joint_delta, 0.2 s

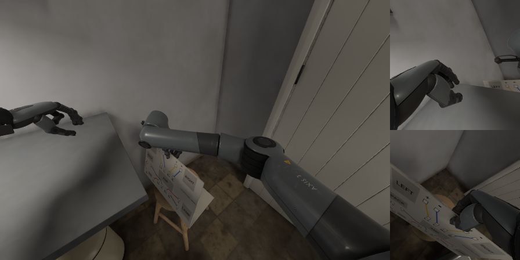R joints 82 11 -73 73 65 -98 119, 576 127 737, -23 21 -95, 69 -65 -31, 0, tips 17 42 123, 24 56 124, 6 55 124, -13 56 120. L joints 46 147 -65 133 27 10 98, 489 400 968, 42 -16 -89, -90 2 -43, 22, tips 17 -28 123, 25 -66 125, 6 -66 124, -13 -40 66. Torso joints 440. Base. Head 0 36. Camera 138 0 1211, 81 0 -59, 0 -100 0

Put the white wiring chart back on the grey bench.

R500501501501501499500500t507535480i498478488m500489495r500498499 L501501499501500500500499t500499499i500499500m500500500r500500500 B500500500
